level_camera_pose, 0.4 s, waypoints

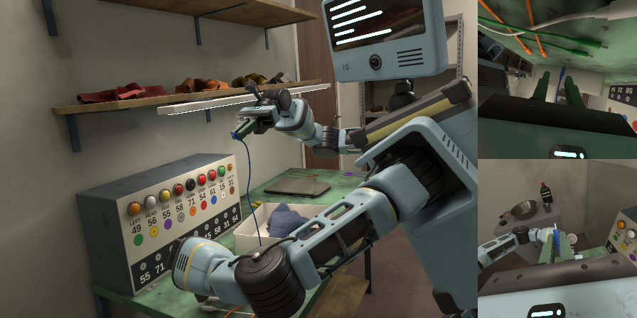R -13 118 887, -58 33 -74, -79 0 62, 11. L -40 492 868, 64 54 55, -66 1 75, 30. Base. Camera 560, -2 20 98, 99 10 0
R497530472442533426421500562011 L490623467564554555434501575030 B500500500

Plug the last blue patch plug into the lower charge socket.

R497533472442533426421500562000
